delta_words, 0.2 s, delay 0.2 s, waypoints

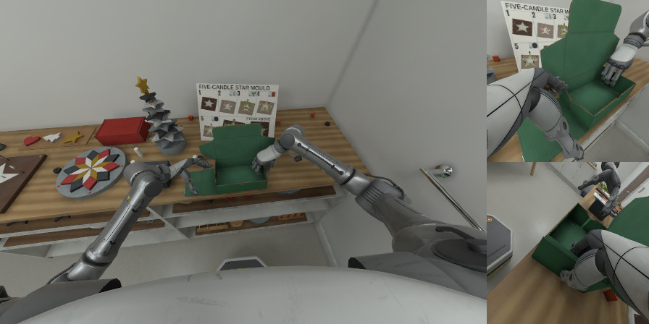R 98 657 430, 0 100 0, -98 0 -19, 7, tips 18 45 132, 25 68 134, 6 67 134, -11 66 130. L -169 591 354, 62 77 -11, -21 2 -98, 104, tips 8 16 129, 25 -114 134, 7 -114 134, -11 -114 131. Base. Head -4 53. Camera 692, 0 80 59, 100 0 0

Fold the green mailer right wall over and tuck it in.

R right 1 tipaway 0 close 7t494526487i498485495m500493498r500495498 L right 19 up 24 near 1 tipaway 4 cw 9 tipleft 13 close 13t501491504i500517501m500517501r500517501 B500500500 E501500
